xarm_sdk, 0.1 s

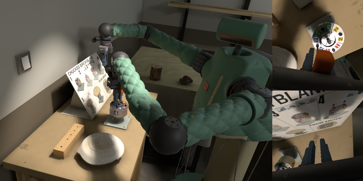R 706 -359 241, 0 0 -100, -43 -90 0, 14. L 662 -28 172, 0 0 -100, -92 -39 0, 19. Camera 823 977 739, -22 -87 -45, -98 20 10
right.set_servo_cartesian([706.5, -358.7, 240.9, 179.8, 0.1, -25.5])
right.set_gripper_position(108)
left.set_servo_cartesian([661.9, -27.6, 171.9, -180.0, -0.2, -66.8])
left.set_gripper_position(146)

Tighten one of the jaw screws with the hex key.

right.set_servo_cartesian([706.8, -358.6, 240.8, 179.8, 0.1, -25.5])
left.set_servo_cartesian([662.0, -27.7, 171.5, -180.0, -0.1, -94.5])
left.set_gripper_position(0)
